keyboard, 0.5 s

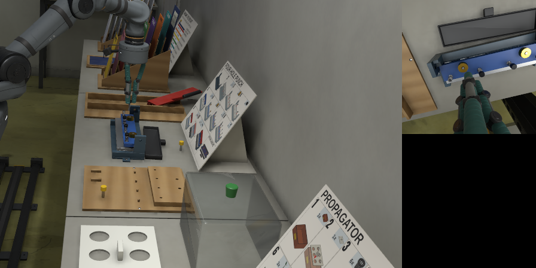R -177 619 1908, 0 100 0, 64 0 -77, 12. Base. Camera 742, 4 35 93, 99 -12 0

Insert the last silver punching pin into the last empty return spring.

> a22 f3 w39 x9
